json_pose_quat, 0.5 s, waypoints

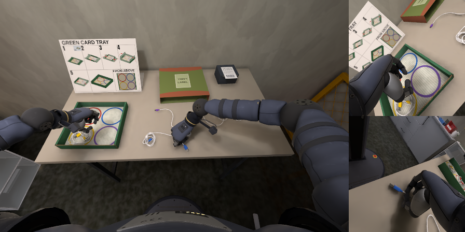R 428 -34 804, 0 -1 -100, -55 83 -1, 0, tips 18 37 106, 19 51 107, 7 45 64, -10 42 58, -22 41 52. L 462 363 908, 0 0 -100, -95 31 0, 5, tips 17 -32 106, 18 -61 107, 7 -43 75, -10 -40 66, -21 -39 60. Base. Head 0 54. Camera 123 0 1461, 58 0 -81, 0 -100 0
{"right": {"position": [0.428, -0.034, 0.804], "rotation": [0.000, -0.288, 0.958, -0.003], "gripper": 0.000, "thumb": [0.018, 0.037, 0.106], "index": [0.019, 0.051, 0.107], "middle": [0.007, 0.045, 0.064], "ring": [-0.010, 0.042, 0.058], "little": [-0.022, 0.041, 0.052]}, "left": {"position": [0.462, 0.363, 0.908], "rotation": [0.000, -0.586, 0.811, -0.002], "gripper": 0.005, "thumb": [0.017, -0.032, 0.106], "index": [0.018, -0.061, 0.107], "middle": [0.007, -0.043, 0.075], "ring": [-0.010, -0.040, 0.066], "little": [-0.021, -0.039, 0.060]}, "base": [0.000, 0.000, 0.000], "head": [0.000, 0.948]}

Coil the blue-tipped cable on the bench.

{"right": {"position": [0.402, -0.001, 0.807], "rotation": [0.000, 0.004, 1.000, -0.001], "thumb": [0.018, 0.040, 0.104], "index": [0.019, 0.049, 0.106], "middle": [0.007, 0.044, 0.065], "little": [-0.021, 0.041, 0.053]}, "left": {"position": [0.462, 0.364, 0.908], "gripper": 0.006, "index": [0.018, -0.062, 0.107], "middle": [0.006, -0.043, 0.074]}}
